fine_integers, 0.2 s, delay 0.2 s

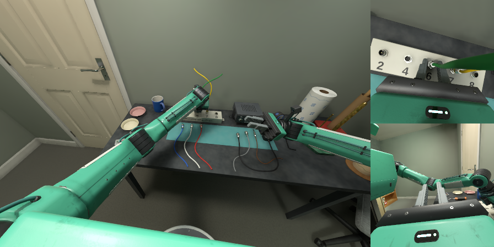R 529 -193 254, -17 95 28, 99 15 7, 22. L 821 10 60, 50 3 -86, 8 -100 1, 25. Camera 137 8 597, 71 9 -70, 12 -99 0
52861,-19338,25385,-8617,-11002,-12412,2224,82091,1015,5979,-30159,-1184,-8154,2499

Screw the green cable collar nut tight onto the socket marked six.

52874,-19355,25373,-8619,-11002,-12412,2224,82083,812,6018,-27678,-8622,-7406,2499
